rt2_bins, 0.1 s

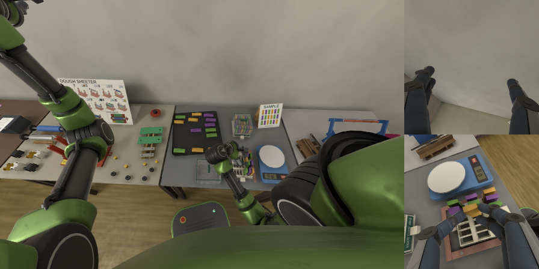R 323 -306 96, -27 -62 -73, -87 48 -9, 20, tips 0 -20 145, 12 20 147, -12 15 145. L 714 346 728, 94 17 28, 26 16 -95, 126, tips 0 75 145, 12 -74 147, -12 -74 147. Base. Head -14 57. Camera 102 -16 781, 53 -13 -84, -24 -97 0

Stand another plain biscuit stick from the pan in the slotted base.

0 128 128 126 128 127 128 246 128 128 128 128 128 128 128 128 128 128 128 128 128 128 128 0 128 128 128 128 128 128 128 128 128 128 128 128 128 128
